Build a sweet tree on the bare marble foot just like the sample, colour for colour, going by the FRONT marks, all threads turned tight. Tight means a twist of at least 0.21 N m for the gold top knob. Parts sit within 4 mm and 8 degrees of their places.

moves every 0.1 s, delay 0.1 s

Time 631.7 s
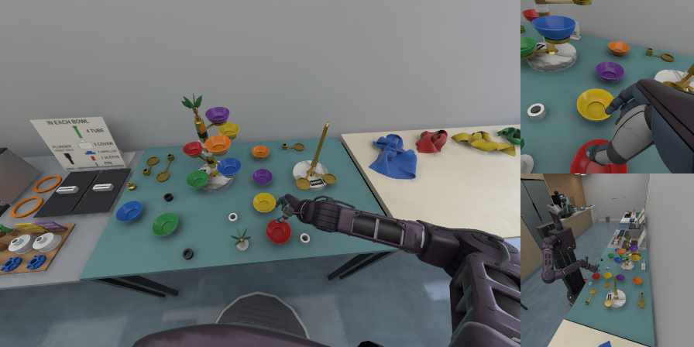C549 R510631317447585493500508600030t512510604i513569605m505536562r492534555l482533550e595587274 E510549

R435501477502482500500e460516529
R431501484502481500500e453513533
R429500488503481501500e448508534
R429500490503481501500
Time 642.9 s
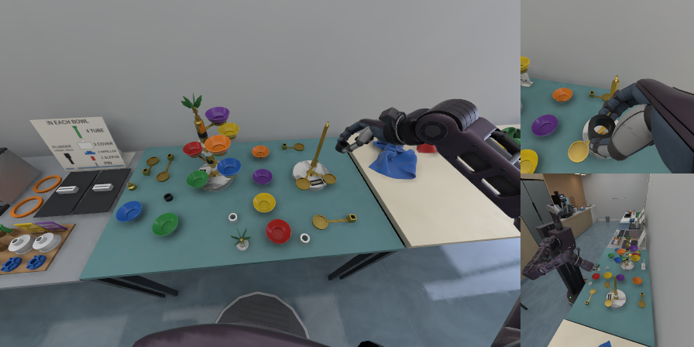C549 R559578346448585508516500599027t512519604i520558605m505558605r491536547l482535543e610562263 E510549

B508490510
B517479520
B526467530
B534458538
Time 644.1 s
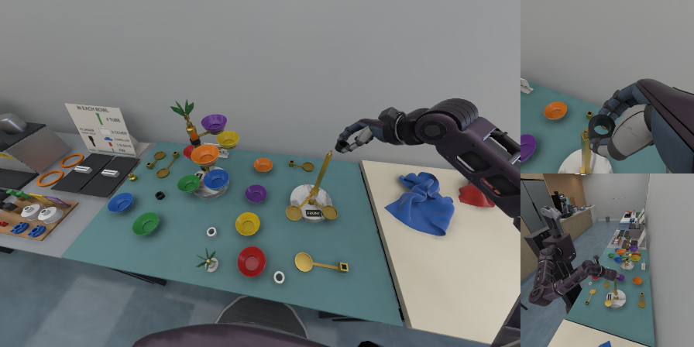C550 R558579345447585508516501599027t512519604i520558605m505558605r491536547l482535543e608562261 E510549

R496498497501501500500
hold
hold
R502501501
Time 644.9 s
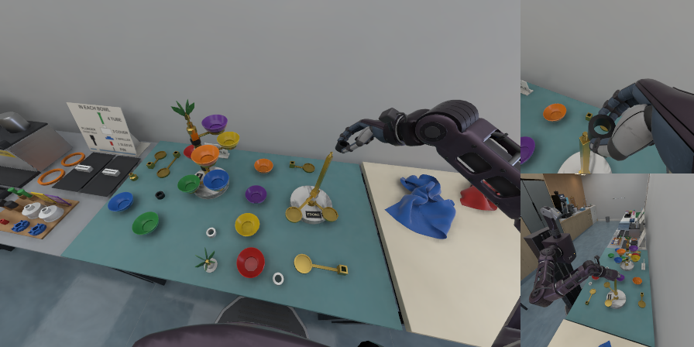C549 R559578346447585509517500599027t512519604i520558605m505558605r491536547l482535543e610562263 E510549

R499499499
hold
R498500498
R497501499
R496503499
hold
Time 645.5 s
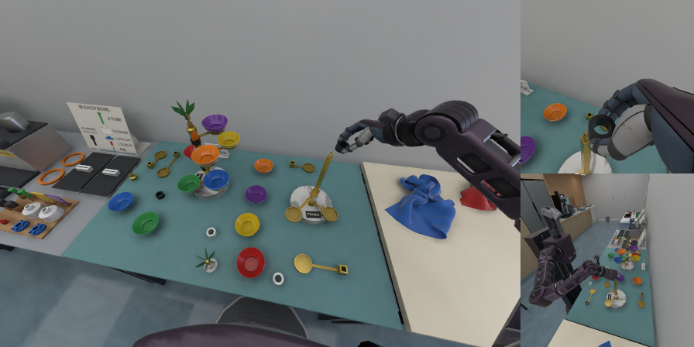C549 R558579345447585509517500599027t512519604i520558605m505558605r491536547l482535543e610562262 E510549

hold
hold
R496501500500500499500
R492502501500500498500
R488504502499500497500
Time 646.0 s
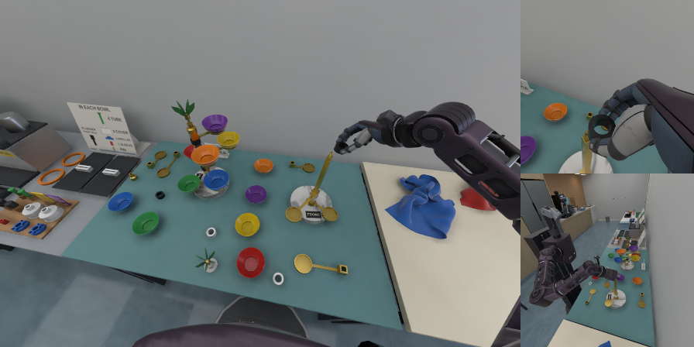C549 R558579346448585509517500599027t512519604i520558605m505558605r491536547l482535543e610563263 E510549

R486506502499500497500
R489508501
R493510500
R497508500500500499500
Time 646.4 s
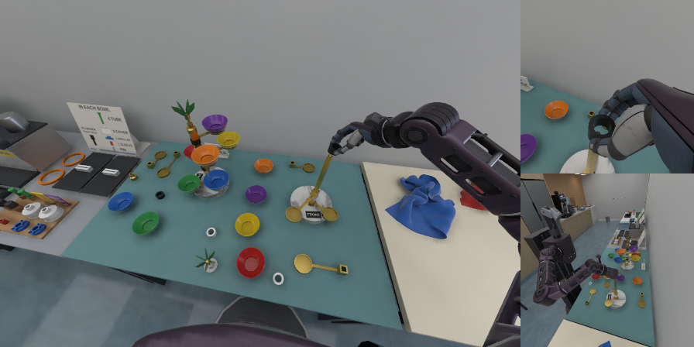C549 R554582346450586508517500599027t512519604i520558605m505558605r491536547l482535543e609563266 E510549

R498506500
R498503500
hold
R499500499
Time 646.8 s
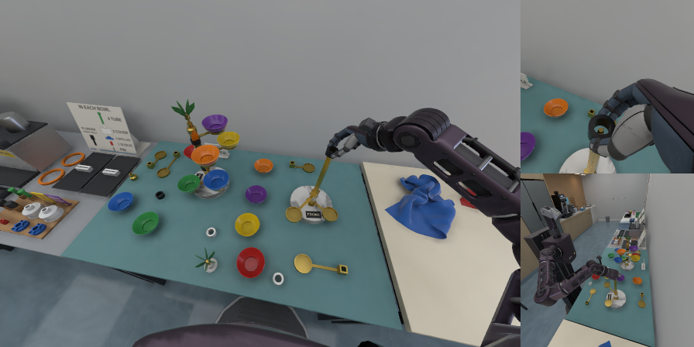C549 R553584346451587508517500599027t512519604i520558605m505558605r491536547l482535543e608565266 E510549

hold
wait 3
R499502499
R499504500500500501500
R499506500
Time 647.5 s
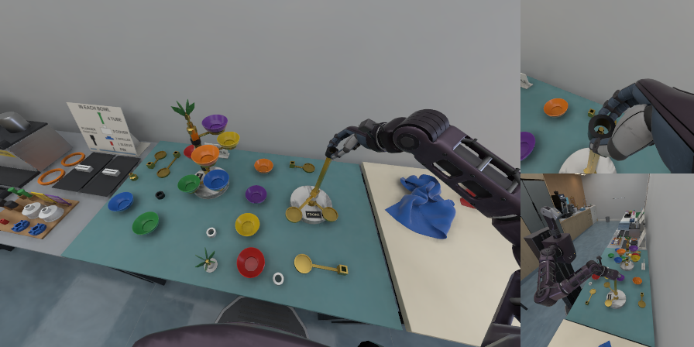C549 R553585346451587508517500599027t512519604i520558605m505558605r491536547l482535543e608565266 E510549

R499506500
R499506499
R498506499
R498505499
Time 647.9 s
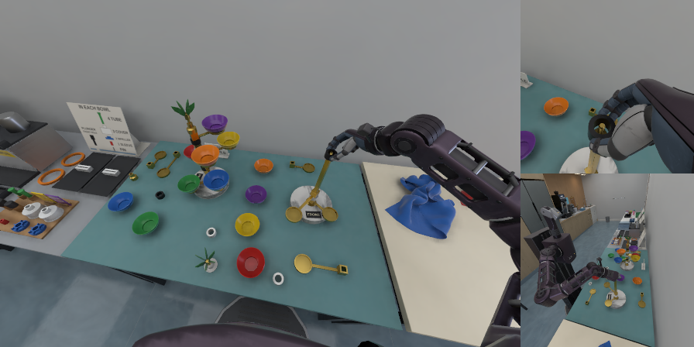C549 R553588346450586508517500599027t512519604i520558605m505558605r491536547l482535543e608566265 E510549

hold
hold
hold
R499504499
R500511499500500499500
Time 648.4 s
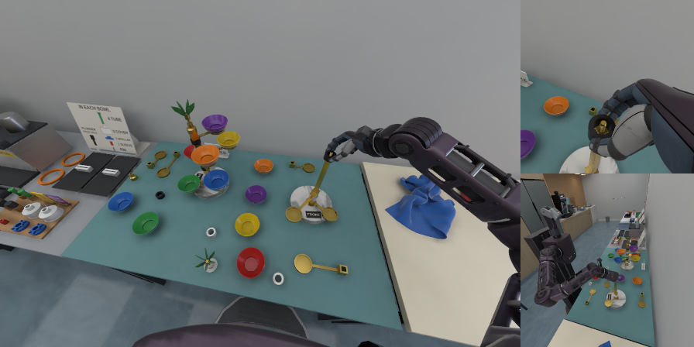C549 R553589346450586508517500599027t512519604i520558605m505558605r491536547l482535543e608567265 E510549

R500524499
R499535500
R499545500
R499550500
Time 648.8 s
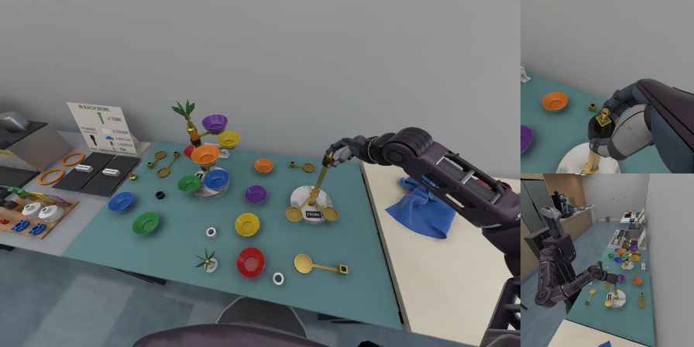C549 R553596346451587508516500599027t512519604i520558605m505558605r491536547l482535543e608569264 E510549

R499551499
R498550499e495518497
R498548499
R499544499
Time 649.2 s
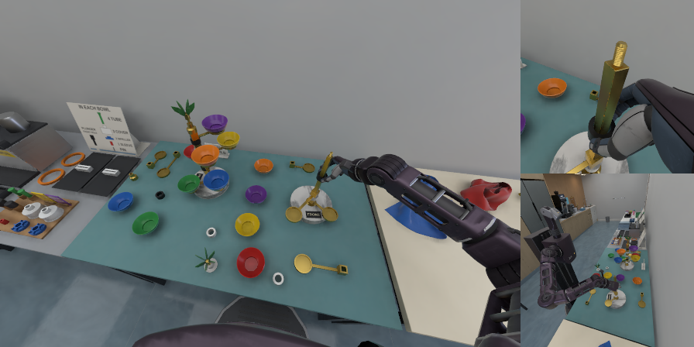C549 R553615346451587508516501599027t512519604i520558605m505558605r491536547l482535543e607577262 E510549

R499535499
R499526499
R499515500
R499508500
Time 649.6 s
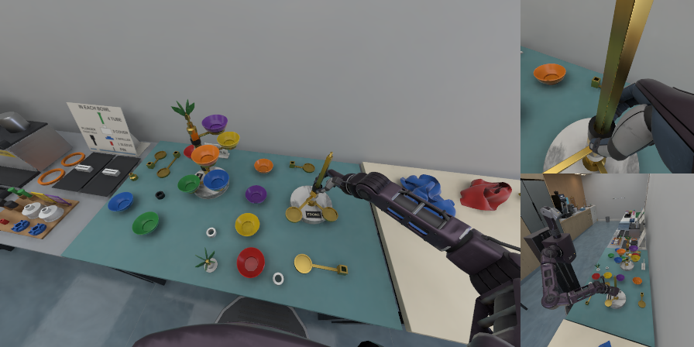C549 R553629346451587508516500599027t512519604i520558605m505558605r491536547l482535543e604583262 E510549

hold
hold
hold
Rt501509498i500495499m500496498
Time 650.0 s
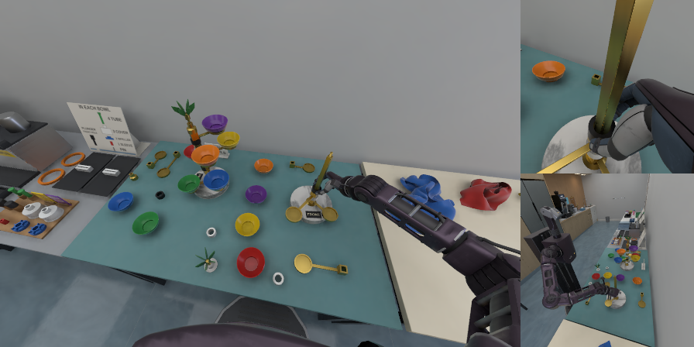C549 R553631347451587508517500599027t512519604i520558605m505558605r491536547l482535543e604584262 E510549

Rt500501500i500499500m500499500
Rt500498500i500502500m500502500
Rt500496500i500505500m500504500
R499500499t500491500i500511500m500511500r500500501l500500501
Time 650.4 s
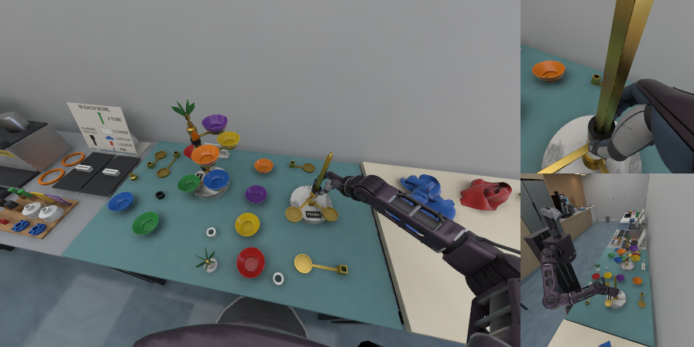C549 R553631347451587508517500599031t512516605i520560605m505560605r491536547l482535543e604584262 E510549

Rt501488500i500513500m500514500r500500503l501498502
Rt501491500m500510500r500499503l500498504
Rr500498505l500499503
Rt500499500r500499503l500500502
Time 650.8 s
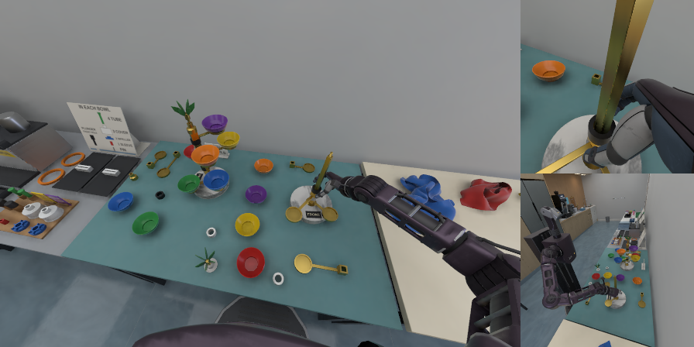C549 R553631346451587508517500599055t513505605i520573605m505573605r491535550l482533546e604584262 E510549

Rr500501503l501500501
Rr500500502l501500501
Rl500500501
Rl500500501
R499499500r500500501l500500501
R501498500l500500501
R504495499r500499501l500500501
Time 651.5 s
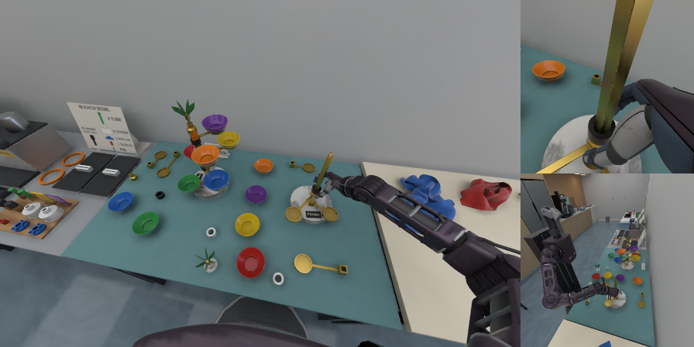C549 R553631346451587508517500599056t513505605i520574605m505574605r492534554l482533548e604584262 E510549

R510491497l501500501
R515486496
R521480494
R524474491500498500500
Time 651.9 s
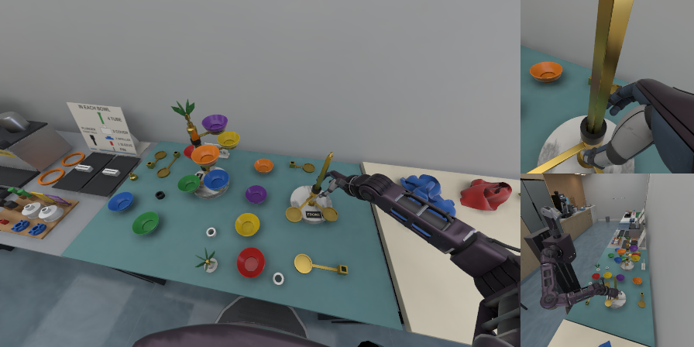C549 R557628346451587508517500599056t513505605i520574605m505574605r492533556l482533549e606581260 E510549

R524467485500494500500
R520461479501490500500
R516454472501486500500
R513450467502482501500
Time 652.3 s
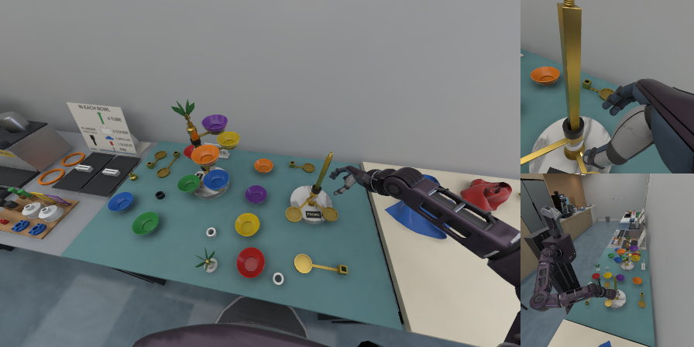C549 R566617341450587506511500599056t512505605i520574605m505574605r492533556l482533550e611573254 E510549

R510446464502480501500
R510445463502479501500
R509445463501479501500
R509444463501478501500
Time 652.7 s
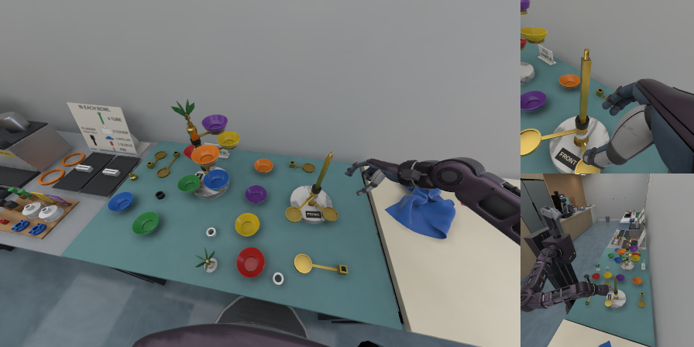C549 R570598328450586496488497599056t512505605i520574605m505574605r492533556l482533550e616563243 E510549

R508448465501479501500
R507452468501481501500
R506462474500485501500
R504472481500489501500
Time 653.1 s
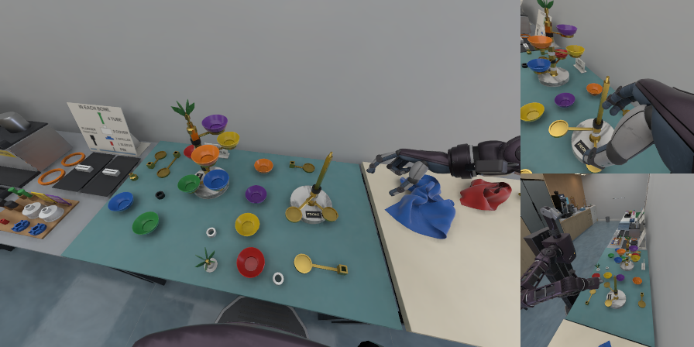C549 R574579315451586485463495593056t512505605i520574605m505574605r492533556l482533550e618557237 E510549

R502484489500493501500
R500493495
hold
hold
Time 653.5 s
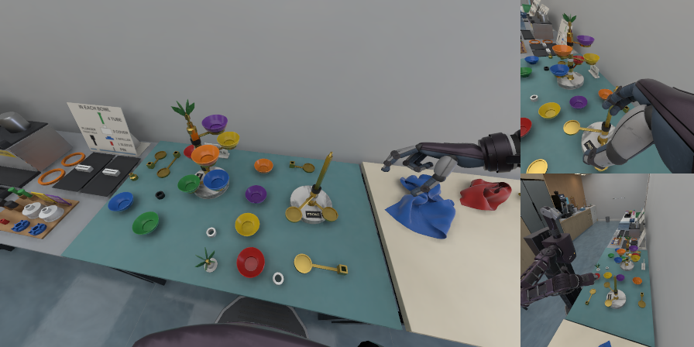C549 R576572310452586481453494588056t512505605i520574605m505574605r492533556l482533550e618555236 E510549

hold
B500500505
B500500518
B500500537
B499500553
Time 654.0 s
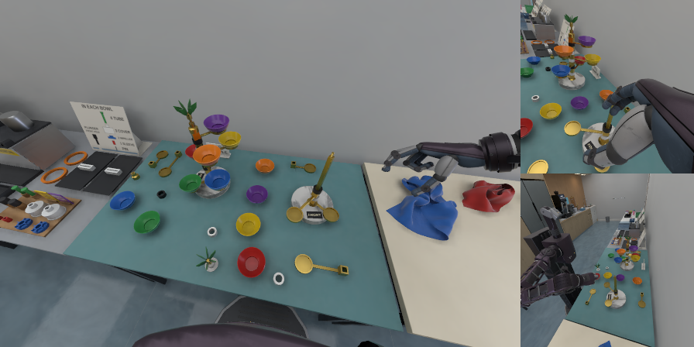C549 R576571310452586481453494588056t512505605i520574605m505574605r492533556l482533550e618555236 E510549

B499500563
B499500564
B500500557
B500500542
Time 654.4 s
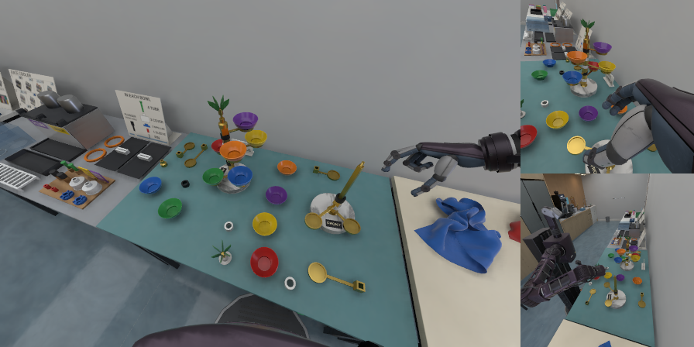C549 R576572310452586481453494588056t512505605i520574605m505574605r492533556l482533550e618555236 E510549

B500500522
hold
hold
hold
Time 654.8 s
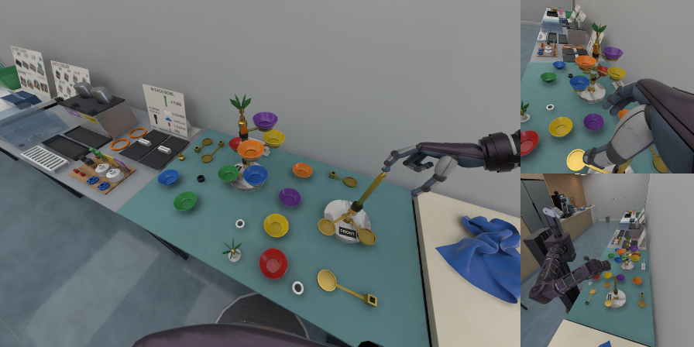C549 R576572309452586480453494588056t512505605i520574605m505574605r492533556l482533550e618555235 E510549

hold
hold
E496500
E477500
E446500
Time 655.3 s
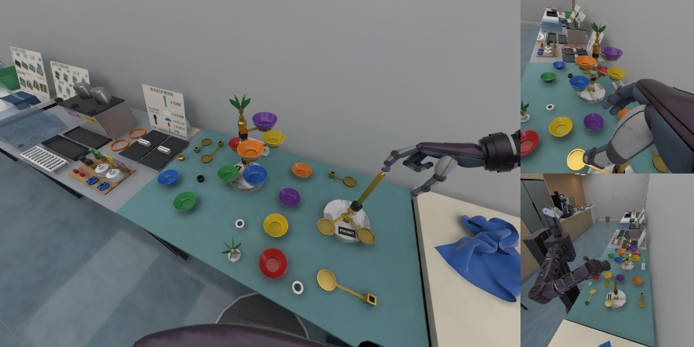C549 R575572310452586480453494588056t512505605i520574605m505574605r492533556l482533550e618555236 E510549

E412500
E385500
E371500
E376500
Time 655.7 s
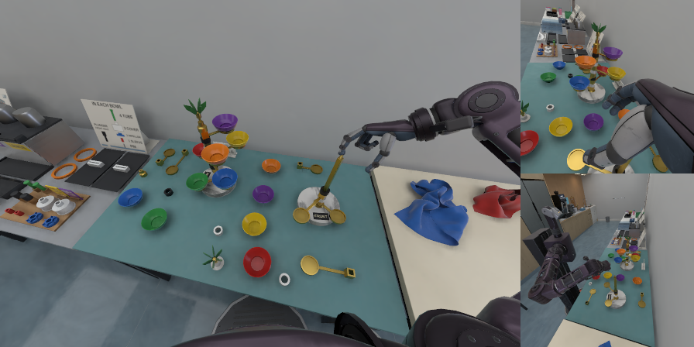C549 R550572328460586468430494571056t512505605i520574605m505574605r492533556l482533550e612555269 E493549

E399500
E435500
hold
hold
